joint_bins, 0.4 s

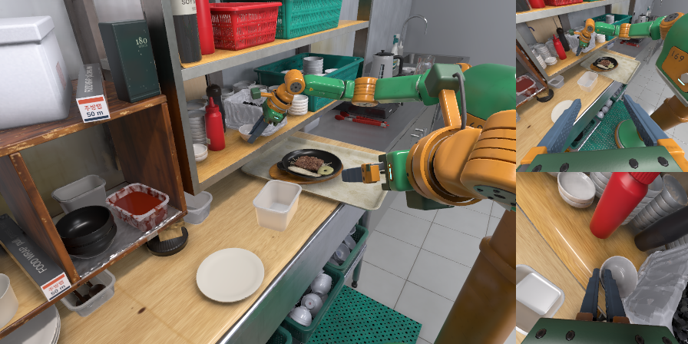R joints 56 54 -38 65 -134 70 -5, 474 -424 216, 53 -28 -80, -1 -95 32, 9. L joints 91 51 -65 71 -43 94 -58, 344 127 394, -8 -84 -54, -100 6 4, 80. Torso joints 855. Camera 554 480 623, -9 -86 -51, -99 13 -4

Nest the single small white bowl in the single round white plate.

131 128 128 130 129 133 127 0 128 128 128 128 128 128 128 255 128
